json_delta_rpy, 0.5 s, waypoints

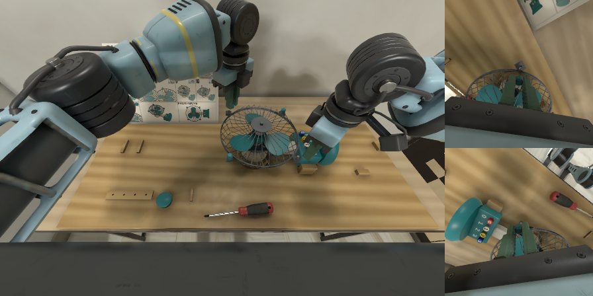R 420 -218 189, 0 1 -100, -70 71 0, 14. L 606 -30 190, 0 0 -100, 71 -70 0, 14. Base. Head 0 55. Camera 201 0 515, 58 0 -82, 0 -100 0

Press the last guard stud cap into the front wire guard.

{"right": {"position": {"x": 4.5, "y": 7.3, "z": -5.1}, "grip": 0.00}, "left": {"position": {"x": 5.3, "y": 4.4, "z": -5.8}, "rotation": {"roll": 0.1, "pitch": 0.0, "yaw": 0.0}, "grip": 0.00}, "base": {"forward": 0.0, "left": 0.1, "turn_left": 0.0}}
